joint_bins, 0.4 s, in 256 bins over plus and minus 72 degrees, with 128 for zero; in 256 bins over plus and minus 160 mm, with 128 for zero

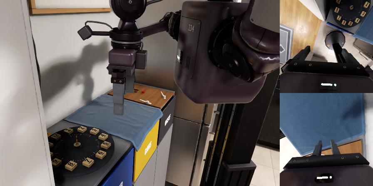R joints 98 103 -116 118 -75 -10 63, 290 -451 95, 0 1 -100, 65 -76 -1, 29. L joints 148 46 -116 136 -74 39 160, 328 158 342, 0 0 -100, -28 -96 0, 110. Torso joints 871. Base. Camera 365 605 553, -14 -90 -40, -99 14 5

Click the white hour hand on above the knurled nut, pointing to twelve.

106 163 136 141 140 125 98 68 127 128 128 127 128 128 128 255 128 128 128 128
